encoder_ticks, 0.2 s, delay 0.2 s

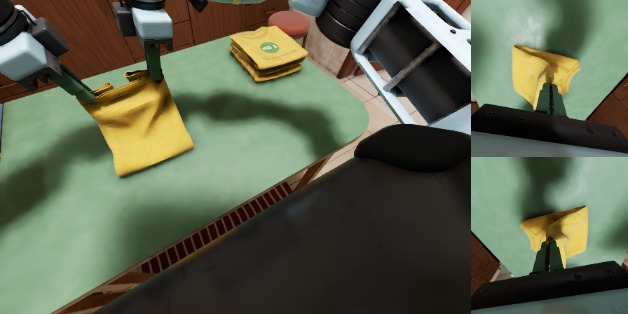R joints 129 22 -81 79 96 -90 -31, 597 -71 148, 8 20 -98, -100 1 -8, 4. L joints 124 20 -72 80 90 -96 -32, 594 62 149, 8 -21 -97, 100 -1 9, 4. Torso joints 329. Base. Head -30 58. Camera 202 -35 394, 46 -26 -85, -50 -87 0
3515,2301,1130,2951,3141,1022,1691,4,3453,2280,1230,2955,3068,960,1689,4,329,0,0,2048,1707,2707

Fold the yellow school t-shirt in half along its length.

3514,2299,1129,2947,3141,1022,1688,5,3452,2278,1230,2951,3067,961,1687,4,329,5,0,2047,1708,2707
